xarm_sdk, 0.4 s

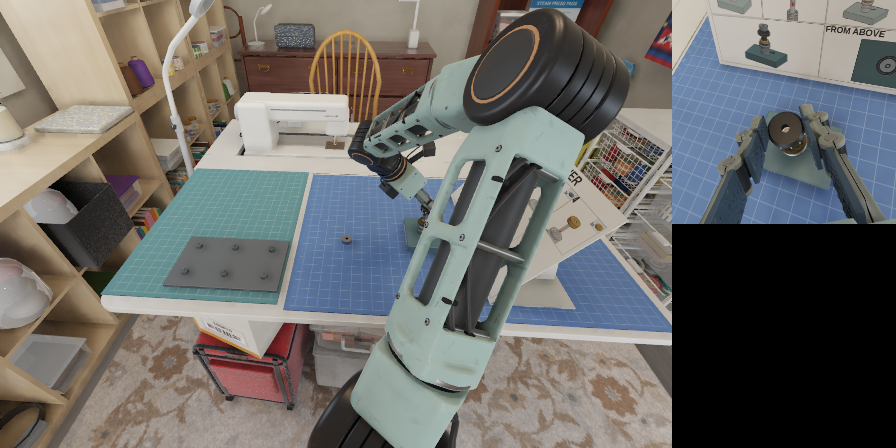R 348 -483 133, -14 -67 -73, -98 20 0, 37. Base. Camera -13 84 615, 60 -45 -66, -60 -80 0
arm.set_servo_cartesian([348.4, -482.6, 132.5, 179.9, -43.0, -101.5])
arm.set_gripper_position(226)
base.move(0.0, 0.0, 0.0)

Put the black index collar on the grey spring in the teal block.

arm.set_servo_cartesian([349.0, -482.0, 122.8, 179.9, -43.0, -101.4])
arm.set_gripper_position(192)
base.move(-0.1, -0.2, 0.0)
